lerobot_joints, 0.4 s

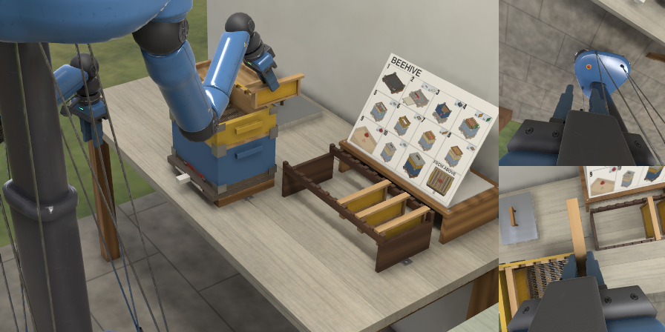R joints -21 23 98 -16 -98 30, 619 -80 360, 45 -13 -88, -26 -96 0, 19. L joints 5 -36 139 0 -102 -5, 215 227 238, 1 1 -100, 0 -100 -1, 32. Torso joints 818. Base. Camera -948 -1329 1381, 64 54 -54, 65 -76 1
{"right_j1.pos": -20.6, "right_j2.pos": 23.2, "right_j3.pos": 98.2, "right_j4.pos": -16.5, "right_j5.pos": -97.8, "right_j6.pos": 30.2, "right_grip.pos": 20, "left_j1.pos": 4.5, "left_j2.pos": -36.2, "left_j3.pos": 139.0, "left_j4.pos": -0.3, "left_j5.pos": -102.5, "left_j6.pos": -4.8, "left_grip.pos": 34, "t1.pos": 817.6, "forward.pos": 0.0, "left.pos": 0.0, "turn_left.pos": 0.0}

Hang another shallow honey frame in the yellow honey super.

{"right_j1.pos": -32.4, "right_j2.pos": 26.1, "right_j3.pos": 93.0, "right_j4.pos": -20.7, "right_j5.pos": -98.8, "right_j6.pos": 40.7, "right_grip.pos": 0, "left_j1.pos": 4.6, "left_j2.pos": -36.2, "left_j3.pos": 139.0, "left_j4.pos": -0.3, "left_j5.pos": -102.4, "left_j6.pos": -4.9, "left_grip.pos": 34, "t1.pos": 817.6, "forward.pos": 0.0, "left.pos": -0.1, "turn_left.pos": 0.0}
